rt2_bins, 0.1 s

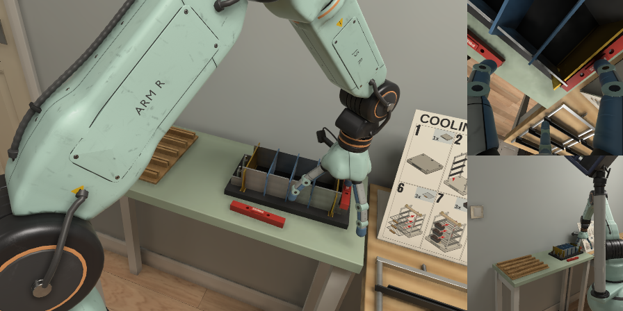R 400 -316 47, 1 0 -100, 21 -98 1, 142, tips 0 -88 143, 77 44 143, -76 44 143. Base. Camera -199 -252 528, 79 22 -57, 32 -94 8

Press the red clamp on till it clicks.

0 128 128 125 128 128 128 0 128 128 128 128 128 128 128 128 128 128 128 128
